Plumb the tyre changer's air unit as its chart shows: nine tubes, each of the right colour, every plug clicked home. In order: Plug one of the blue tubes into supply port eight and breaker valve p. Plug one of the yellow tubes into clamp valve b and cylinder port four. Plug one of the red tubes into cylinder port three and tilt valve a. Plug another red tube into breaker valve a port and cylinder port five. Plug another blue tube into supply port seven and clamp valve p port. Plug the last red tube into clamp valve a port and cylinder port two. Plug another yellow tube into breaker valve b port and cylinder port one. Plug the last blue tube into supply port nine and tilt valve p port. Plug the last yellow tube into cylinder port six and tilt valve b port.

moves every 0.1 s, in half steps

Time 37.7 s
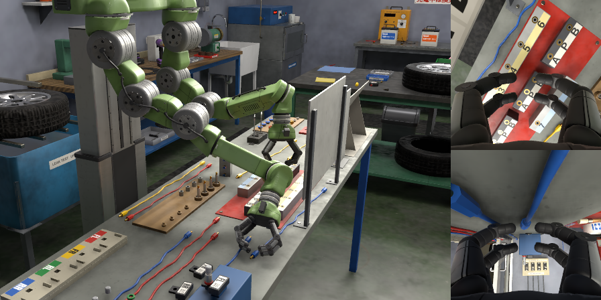C520 R521676533470562427593500462027t518478631i518521631m482521631r482479631e474599592 L549651631502597475400500493027t518521631i518478631m482478631r482522631e481611681

hold
hold
hold
R498504500
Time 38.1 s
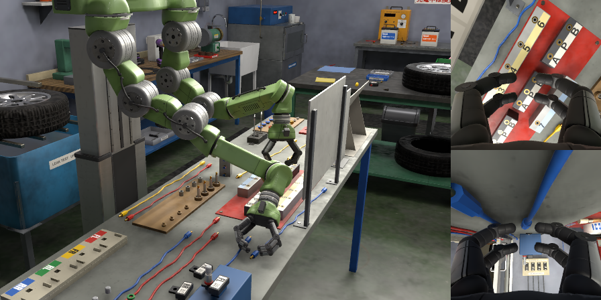C520 R521676533470562427593500462027t518478631i518521631m482521631r482479631e473599592 L549651631502597475400500493027t518521631i518478631m482478631r482522631e481611681

R496510499e506506499
R496508499e502506498
Re502504500
hold
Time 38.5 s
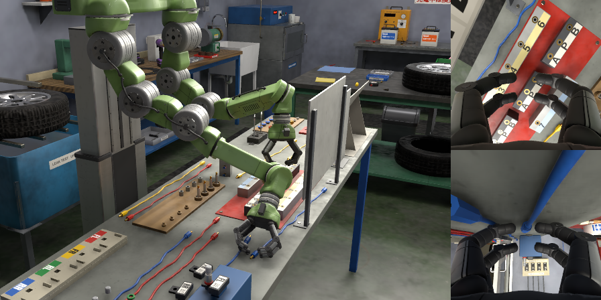C520 R521678533470562427593500462028t518478631i518521631m482521631r482479631e474600592 L549651631502597475400500493027t518521631i518478631m482478631r482522631e482611681

Rt500501500
hold
Rt500503500i500497500m500497500r500503500
Rt500505500i500495500m500495500r500505500
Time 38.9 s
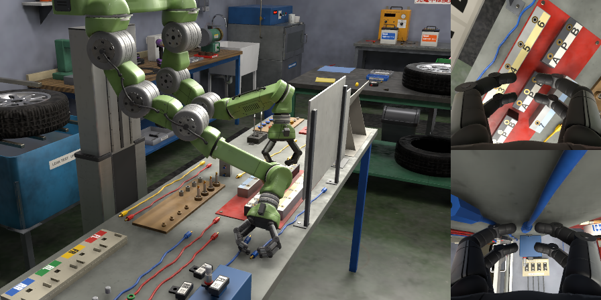C520 R521678533470562427593500462025t518479631i518520631m482520631r482480631e474600592 L549651631502597475400500493027t518521631i518478631m482478631r482522631e482611681

Ri500495500m500495500r500505500
Rt500504500i500495500m500495500r500505500
Rt500503500i500495500m500495500r500505500
Rt500503500i500495500m500495500r500505500
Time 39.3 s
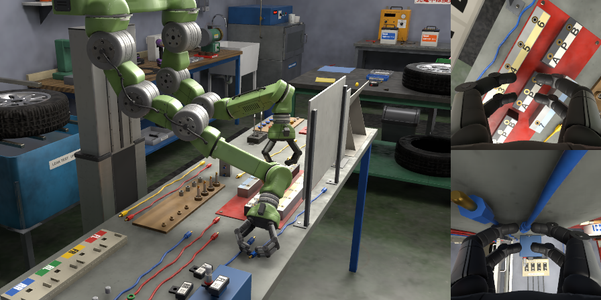C520 R521678533470562427593500462017t518483631i518515631m482515631r482485631e474600592 L549651631502597475400500493027t518521631i518478631m482478631r482522631e482611681

Rt500504499i500495500m500495500r500505500
Rt500505499i500495500m500495500r500505500
Rt500500499i500500499m500495500r500505500
Rm500495500r500505500
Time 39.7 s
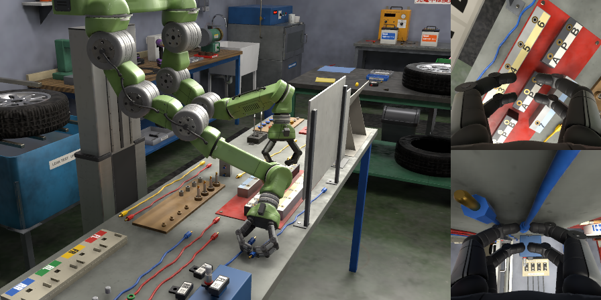C520 R521678533470562427593500462013t518484631i518513631m482509631r482491631e474600592 L549651631502597475400500493027t518521631i518478631m482478631r482522631e482611681

R498500500498500500500m500495500r500505500
Rm500495500r500505500
R498498502m500494499r500506499
Rm500494499r500506499
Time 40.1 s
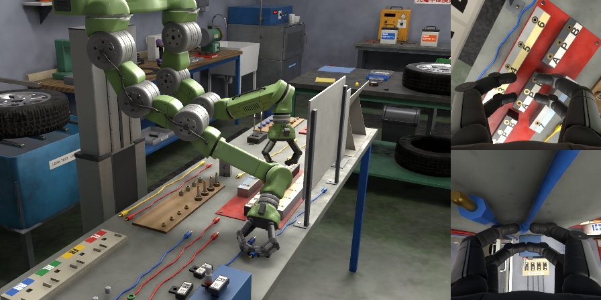C520 R521678533470561427593500462014t518483631i518513630m482506632r482494632e474600592 L549651631502597475400500493027t518521631i518478631m482478631r482522631e482611681

Rt500510496i500489495m500488492r500512492
Rt500517490i500479486m500478481r500522481
R498496502t500522485i500472478m500470471r500530471 L498498500
R498478500t500521486m500471473r500529473e485508503 L494500490
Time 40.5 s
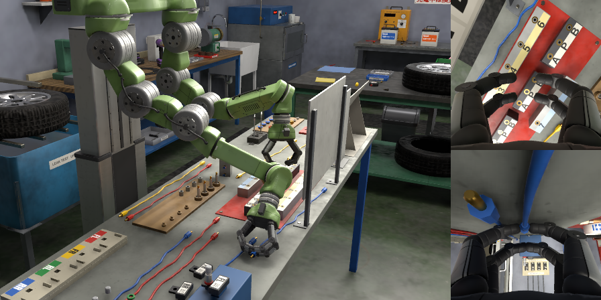C520 R521677533470561427593500462010t518486630i518512629m482505631r482495631e474600592 L549651631502597475400500493027t518521631i518478631m482478631r482522631e482611681

R498452498498498500500i500472479e470516506 L488502481498500500500
R501424494496494501500m500471475r500528475e463516508 L480504469
R504404491494488501500 L474506459498500500500
R509394486491484502500 L471506455496502499500
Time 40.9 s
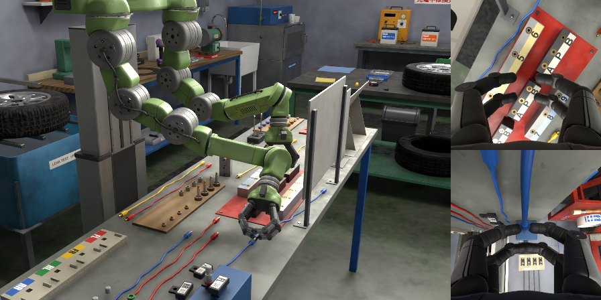C520 R522661531475560424595499469010t517487631i518512630m482505631r482495631e465604594 L546652623502596473400500493027t518521631i518478631m482478631r482522631e480611680

R512394482491482504500 L473506455
R515394481488482506500 L475506456496500499500
R517396481487480503500 L475506456496500499500
R517396481487478503500 L473506455
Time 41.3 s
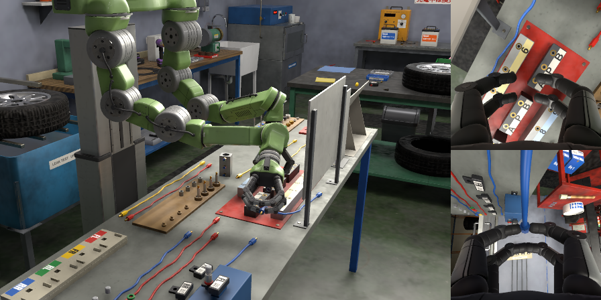C520 R526638527486553416599500483010t517487631i518512630m482505631r482495631e460602595 L540654614502596471400500493027t518521631i518478631m482478631r482522631e479612678

R515396481487478501500 L473506457496502501500
R513396480487478501500 L473506455
R515398481487478501500 L475506456496500499500
R517398481487478501500 L475506456496500499500
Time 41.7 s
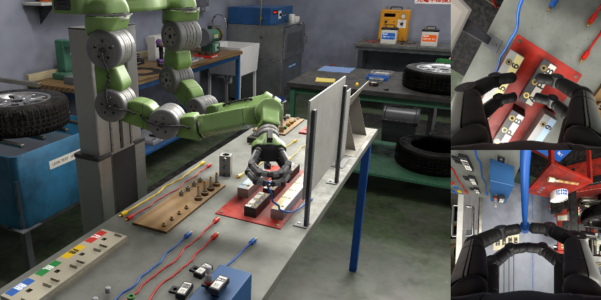C520 R530616523499545411600500499010t517487631i518512630m482505631r482495631e456600595 L535656604502595469400500494027t518521631i518478631m482478631r482522631e478612675

R515398481486478499500 L473506457
R515398481486478499500 L475506457496502499500
R514398483488478497500 L475506457
R514396483488478497500 L475506456496500499500
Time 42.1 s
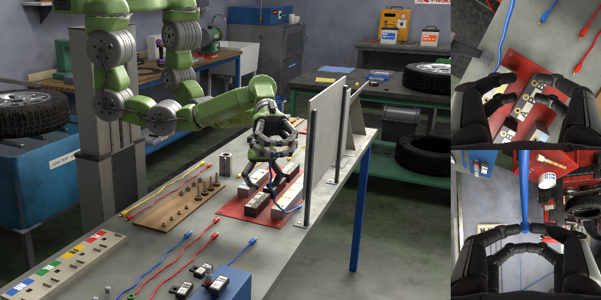C520 R534594518515537408599500516010t517487631i518512630m482505631r482495631e454597594 L530657594502595468400500495027t518521631i518478631m482478631r482522631e478612672

R514398483488478497500 L473506455496500499500
R512402484488480497500 L474506459496502499500
R511410486490480498500e500474490 L478504462e500502492
R509420488490484498500 L481504467496500501500e501504486
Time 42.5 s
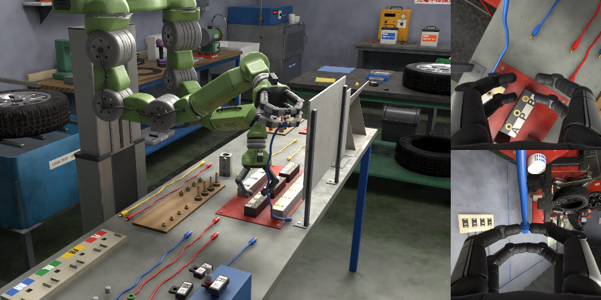C520 R538574515528530409595500530010t517487631i518512630m482505631r482495631e455593592 L525659585502594466400500496027t518521631i518478631m482478631r482522631e478612668

R506428491493486496500 L484502472e501504488
R505440495495490497500 L485504476
R503446497497492497500 L486502480498500500500
R502458498 L489500485
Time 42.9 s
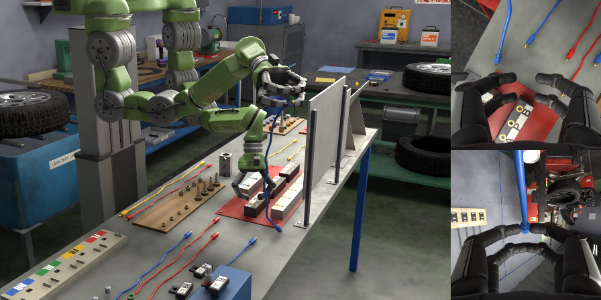C520 R539563513535527410593500536010t517487631i518512630m482505631r482495631e456589590 L523659580502593465400500495027t518521631i518478631m482478631r482522631e478612665

R500466500498498500500 L492500490
R500476502498498500500 L494500492498502500500
R497484503 L495500495
R497490503
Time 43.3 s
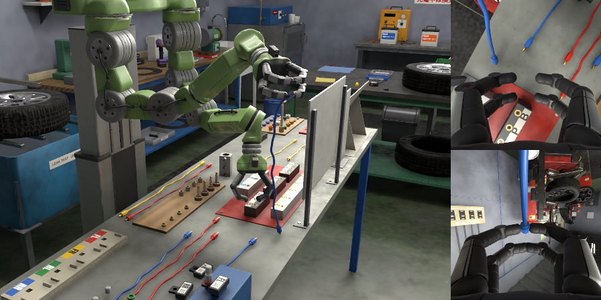C520 R539557513536525410593500537010t517487631i518512630m482505631r482495631e457587590 L522660578501593464400500496027t518521631i518478631m482478631r482522631e478612664

hold
hold
hold
hold
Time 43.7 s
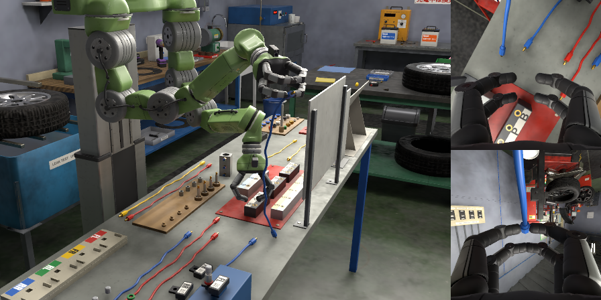C520 R539557513536525410593500537010t517487631i518512630m482505631r482495631e457587590 L522660578501593464400500496027t518521631i518478631m482478631r482522631e478612664

hold
R499500504
hold
hold
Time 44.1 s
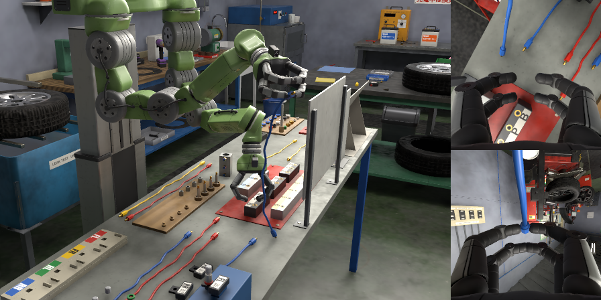C520 R539557513536525410593500537010t517487631i518512630m482505631r482495631e457587590 L522660578501593464400500496027t518521631i518478631m482478631r482522631e478612664

R497498503
hold
hold
hold
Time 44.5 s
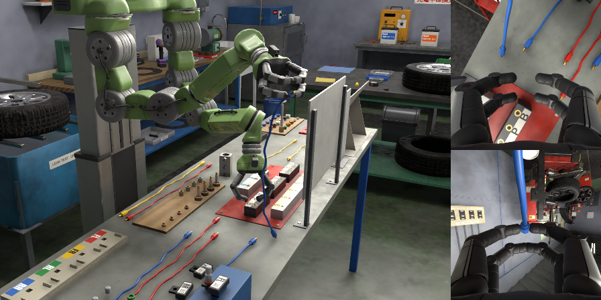C520 R539557513536525410593500537010t517487631i518512630m482505631r482495631e457587590 L522660578501593464400500496027t518521631i518478631m482478631r482522631e478612664

hold
hold
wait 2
L500504492502506498500
L505510479507516497500
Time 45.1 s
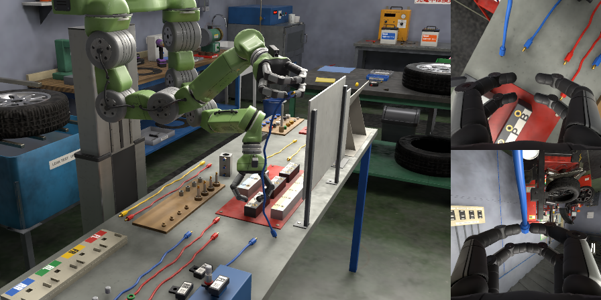C520 R539557513536525410593500537010t517487631i518512630m482505631r482495631e457587590 L522660577501593464400500498027t518521631i518478631m482478631r482522631e478612663

L511518468511526496500
L518522463512532492500
L528524467512534490500
L538524478512534490500
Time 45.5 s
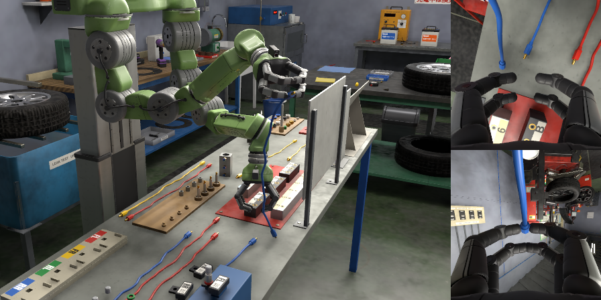C520 R539558513536526410593500537010t517487631i518512630m482505631r482495631e457587590 L525664570498596471401503517027t518521631i518478631m482478631r482522631e485607652

L554522498512534490500
L567522513511534488500
L573528520509534488500
L570532518507530487500
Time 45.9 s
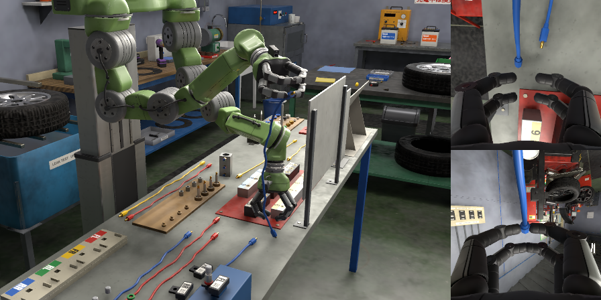C520 R539558513536526410593500537010t517487631i518512630m482505631r482495631e457587590 L537670570499598481409507541027t518521631i518478631m482478631r482522631e494601644

L527536488504518491500
L483536457
L469524456
L477506472
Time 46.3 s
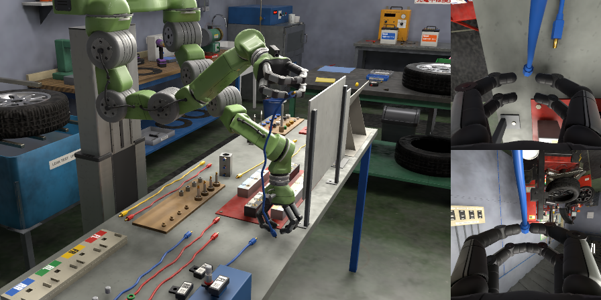C520 R540558513536525410593500537010t517487631i518512630m482505631r482495631e457587590 L541678566501599484415509552027t518521631i518478631m482478631r482522631e497594636

L488498491498500500500
hold
hold
hold
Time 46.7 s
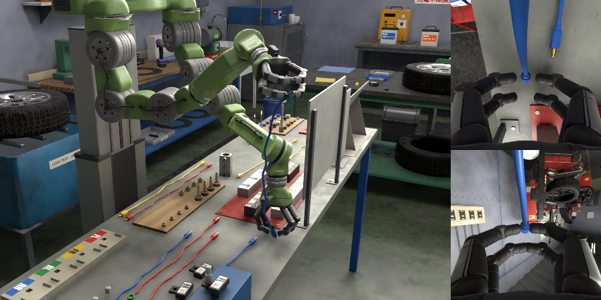C520 R539557513536525410593500537010t517487631i518512630m482505631r482495631e457587590 L539678563502599484415510552027t518521631i518478631m482478631r482522631e497594635

hold
R498498502 L498498502
hold
hold
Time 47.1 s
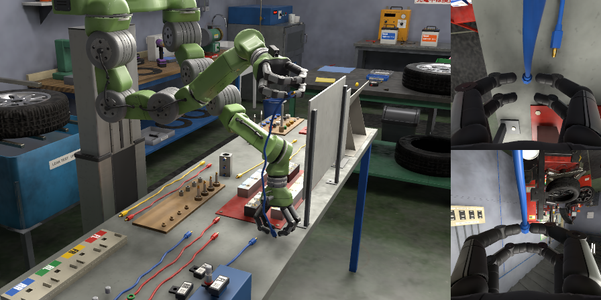C520 R539558513536526410593500537010t517487631i518512630m482505631r482495631e457587590 L540679563502599484415510552027t518521631i518478631m482478631r482522631e497593635

hold
hold
hold
hold
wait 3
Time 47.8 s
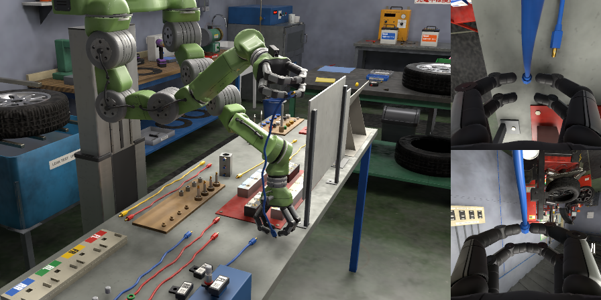C520 R539557513536526410593500537010t517487631i518512630m482505631r482495631e457587590 L539679563502599484415510552027t518521631i518478631m482478631r482522631e497593635

hold
hold
hold
Lt500499500i500501500m500501500r500499500
Lt500494500i500505500m500505500r500495500
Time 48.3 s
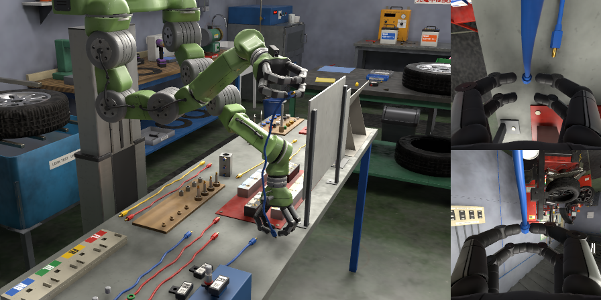C520 R539557513536526410593500537010t517487631i518512630m482505631r482495631e457587590 L539679563502599484415510552027t518521631i518478631m482478631r482522631e497593635

hold
Li500505500m500505500r500495500
Lt500498500i500505500m500505500r500495500
Lt500498500i500505500m500505500r500495500
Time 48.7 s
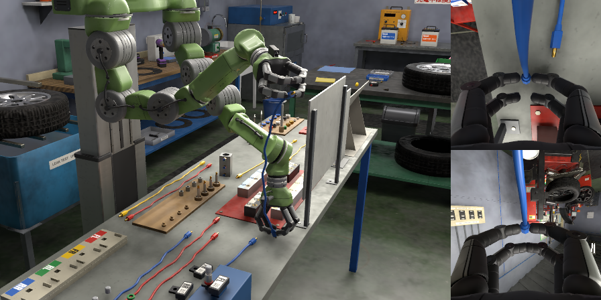C520 R539557513536526410593500537010t517487631i518512630m482505631r482495631e457587590 L539679563502599484415510552014t518515631i518485631m482485631r482515631e497593635

Lt500497500i500505500m500505500r500495500
Lt500499500i500502500m500505500r500495500
Lt500502500i500500499m500505500r500495500
Lt500502499i500500499m500505500r500495500
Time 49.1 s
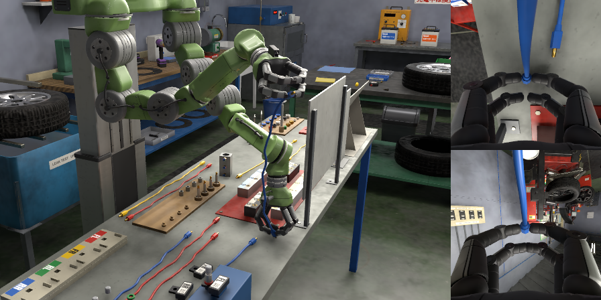C520 R539557513536526410593500537010t517487631i518512630m482505631r482495631e457587590 L539678563502599484415510552013t518516631i518486631m482490631r482510631e497593635

Lm500505500r500495500
Lt500498500i500501500m500501500r500499500
Lt500490495i500513493m500511492r500489492
Lt500482490i500523485m500521483r500479483
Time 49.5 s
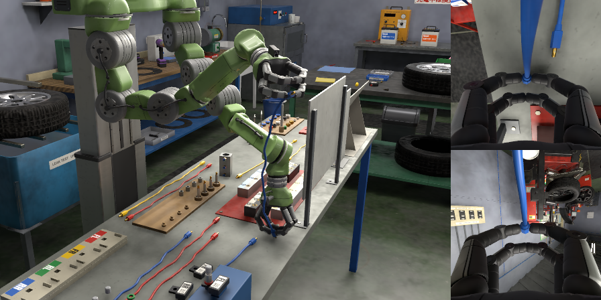C520 R539557513536526410593500537010t517487631i518512630m482505631r482495631e457587590 L539679563502599484415510552010t518514630i518488630m482494629r482506629e497593635

Lt500479486i500529478m500526477r500474477
Lt500481487m500525479r500475479
Lt500480486m500526478r500474478
Li500530477m500525480r500475480
hold
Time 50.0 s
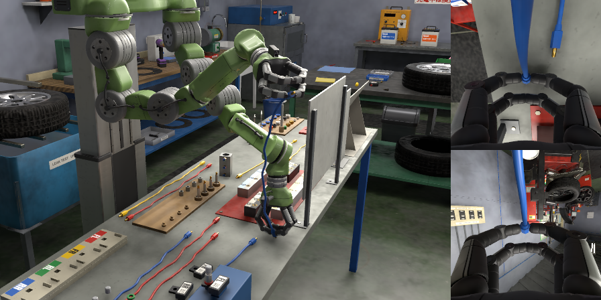C520 R539557513536526410593500537010t517487631i518512630m482505631r482495631e457587590 L539679563502599484415510552009t518512631i518487631m482495629r482505629e497593635

hold
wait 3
R498506502506506501500 L497488503
R496514501511512505500 L499478504
R494524499517520506500 L498470508500498500500
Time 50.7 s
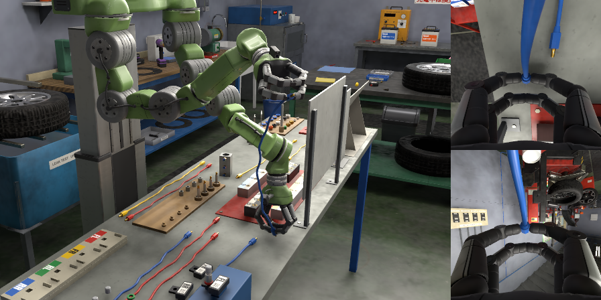C520 R539559513532530410594500533010t517487631i518512630m482505631r482495631e459585590 L539677563502599484415510552009t519512631i518487631m482495629r482505629e497594636

R492532498523524507500 L499462512500496500500
R490536498525526506500 L498462520498492502500
R489538495525528506500 L497462524497490503500
R489536495526528504500 L496468528497488503500
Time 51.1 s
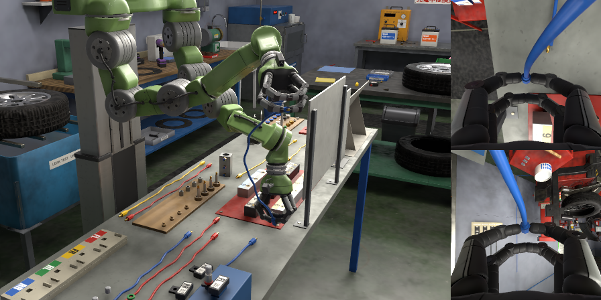C520 R537568511513546412599500515010t517487631i518512630m482505631r482495631e466579587 L539669566502598482412510547009t519512631i518487631m482495629r482505629e494597641

R489536495526528502500 L495470530497486503500
R488538497526528502500 L495476532499486504500
R488536497527526500500 L495480530497486503500
R488536497527526498500 L497482530497486503500
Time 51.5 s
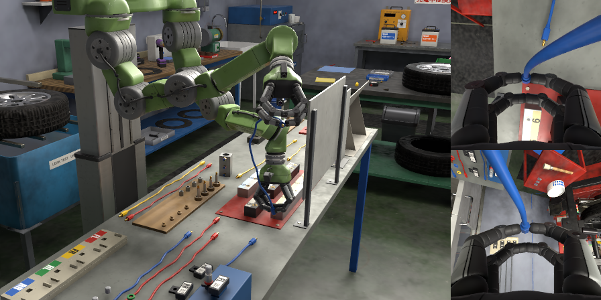C520 R534577510496562422600500495009t517487631i518512630m482505631r482495631e471571583 L539664572502598480408509538009t519512631i518487631m482495629r482505629e492601647

R486538497527528498500 L497484532497486503500e495516523
R488538499526528495500 L497484530497486503500e495516521
R488538499526528494500 L495486530497486503500
R485536503524528493500e517478471 L495486530497488503500
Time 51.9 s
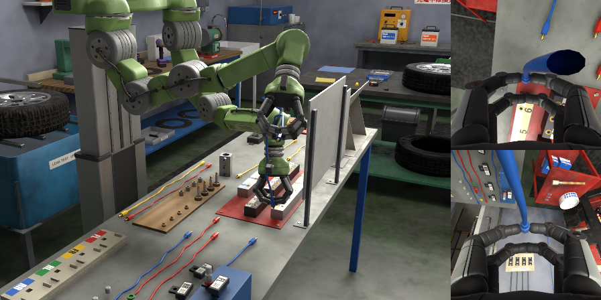C520 R532586509483576438597500474009t517487631i518512630m482505631r482495631e475563578 L538661578502597478404508528009t519512631i518487631m482495629r482505629e489604653

R485536505525528491500e514488472 L497488530497488503500e498504510
R486536507523528489500e510490474 L499486531497486503500e496510520
R486536509523528489500e508490473 L499486531498486502500e495510521
R485536513521528488500 L499486531498486502500
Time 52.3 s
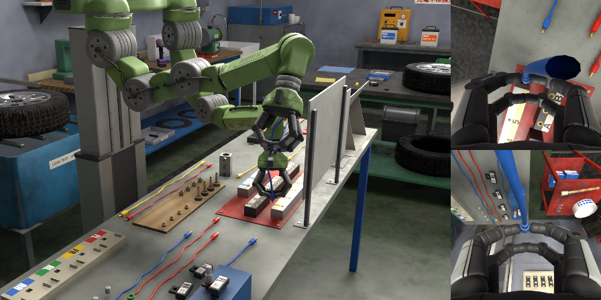C520 R529594511478586453590500456009t517487631i518512630m482505631r482495631e477562573 L538659583502597476402506519009t519512631i518487631m482495629r482505629e487607658

R486534515521528488500e499494479 L502486529498486502500
R486534517519530488500 L503488531498486502500
R485534519518530485500e492508482 L505486532498486502500
R485534523518530485500e487516487 L506484530498486502500e500504508
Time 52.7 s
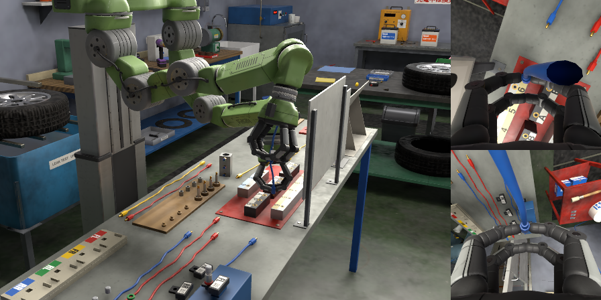C520 R526603514478594474577500436010t517487631i518512630m482505631r482495631e475562569 L539655590504597474400506508009t519512631i518487631m482495629r482505629e485608663

R486532528516530485500 L508484530500486502500
R485532529514532483500e479518493 L508484530500486502500
R485532531514532483500i499471477e476524499 L510484531498486502500e501500506
R484530535514532485500 L511484531498486502500
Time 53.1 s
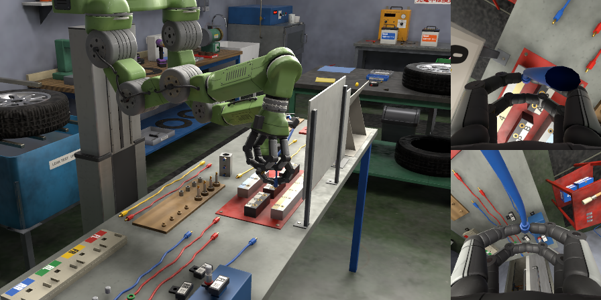C520 R524610521485598488560500420010t517487631i518512630m482505631r482495631e469566569 L541652596505596473400505497009t519512631i518487631m482495629r482505629e484609667

R485530538512532484500 L511484531498486502500
R487530542510532484500 L513486532500486502500
R486528544508532483500 L514484530500486502500
R488528546508534483500 L516484530500486502500
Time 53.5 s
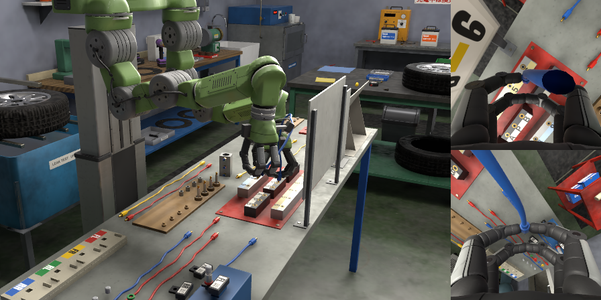C520 R522617529496600498539499408010t517487631i518512630m482505631r482495631e461571573 L544649602507596473401503487009t519512631i518487631m482495629r482505629e484609670

R488528546508534483500 L516484530500484500500
R488528546505532485500 L518484531500484500500
R488528546503532484500e458546532 L520484531500486502500e505494503
R487528548504534482500e458560534 L520482529500486502500e507484506
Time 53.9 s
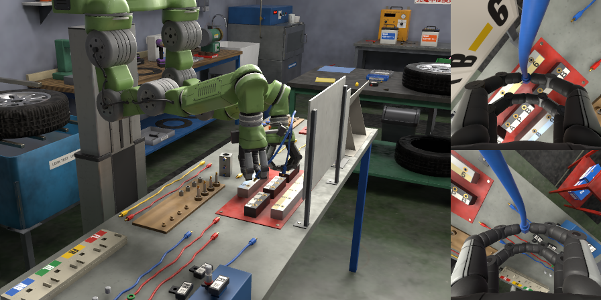C520 R520623539508600501515500401010t517487631i518512630m482505631r482495631e452579580 L548646608509596473403502476009t519512631i518487631m482495629r482505629e485608672

R489528549502534482500 L520484531502486500500e507486506
R491528547500532482500 L520482529502486500500
R490528547500532484500 L520484529500486500500
R490526547500532484500 L520482529500486500500
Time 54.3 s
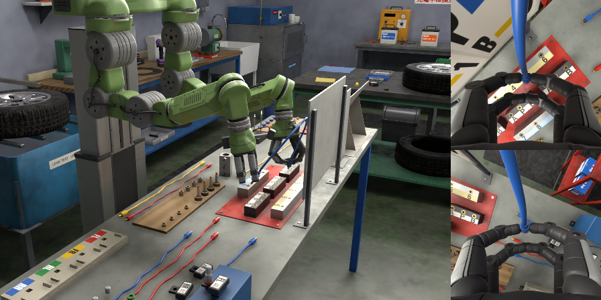C520 R518629548522598498491500400010t517487631i518512630m482505631r482495631e441590588 L553643614511596475406501466009t519512631i518487631m482495629r482505629e486605673

R490528547498532483500 L520484531500486502500
R490530547496534483500 L520484529500486502500t500481486i500530475r500475479
R492528545496532483500 L519484527500486500500
R494524538497526487500 L516486522500488500500
